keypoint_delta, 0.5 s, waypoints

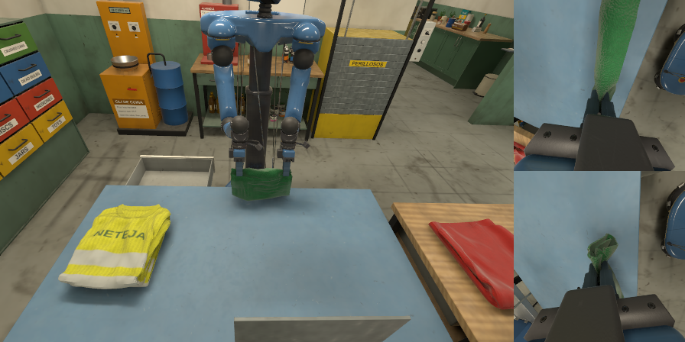R -47 720 833, 1 96 -27, -4 27 96, 9. L 167 722 846, 1 96 -27, -4 27 96, 7. Base. Camera 1690, 3 65 76, 100 -5 0

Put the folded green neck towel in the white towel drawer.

R500500500500501504500498496 L500500501501499494501501503 B500500500
